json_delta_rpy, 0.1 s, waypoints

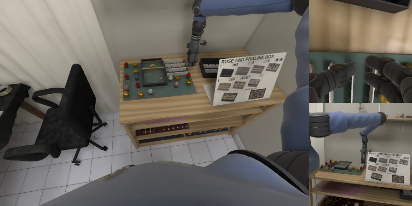R 868 -361 92, -9 -1 -100, -100 -1 9, 13, tips 0 -19 176, 15 17 178, -15 17 178. Base. Head -6 57. Camera 128 -14 717, 54 -5 -84, -10 -99 0

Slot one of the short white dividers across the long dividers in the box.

{"arm": {"position": {"x": 10.2, "y": 61.3, "z": 0.2}, "rotation": {"roll": 0.3, "pitch": -0.1, "yaw": -0.2}, "thumb": {"thumb_x": 0.0, "thumb_y": -0.7, "thumb_z": 0.0}, "index": {"index_x": 0.0, "index_y": 0.0, "index_z": -0.4}, "middle": {"middle_x": 0.0, "middle_y": 0.5, "middle_z": -0.6}}, "head": {"pan": 0.1, "tilt": 0.0}}
